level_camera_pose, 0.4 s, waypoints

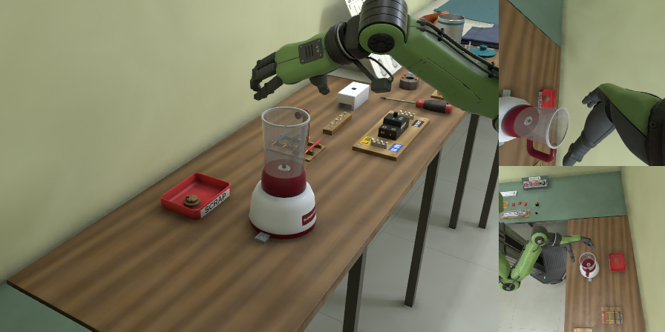R 73 362 930, -8 70 70, -99 -1 -11, 96, tips 15 -12 123, 21 105 124, 4 106 125, -13 107 121. Base. Camera 656, 0 48 88, 100 0 0
R518591483492570570401499489096t500500500i500500500m500500500r500500500 B500500500

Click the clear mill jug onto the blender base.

done
